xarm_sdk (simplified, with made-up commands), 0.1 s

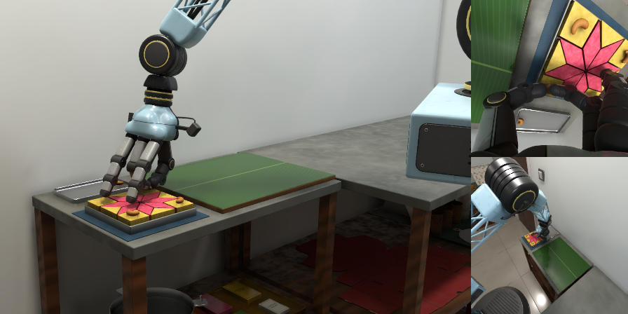R 728 -71 815, 5 17 -98, 1 98 17, 3, tips 0 -16 158, 30 101 173, 0 10 161, -30 103 173. Camera 99 906 1174, 39 -89 -24, -91 -41 2
arm.set_servo_cartesian([728.2, -70.9, 814.8, 170.0, 2.6, 178.9])
arm.set_gripper_position(15)
arm.move_thumb(0.0, -16.2, 157.9)
arm.move_index(30.3, 101.3, 173.2)
arm.move_middle(0.0, 9.9, 160.5)
arm.move_ring(-30.3, 103.2, 172.9)

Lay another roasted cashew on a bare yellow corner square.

arm.set_gripper_position(0)
arm.move_thumb(0.0, -15.7, 156.9)
arm.move_index(30.3, 101.0, 173.4)
arm.move_middle(0.0, 7.9, 159.5)
arm.move_ring(-30.3, 103.1, 172.9)
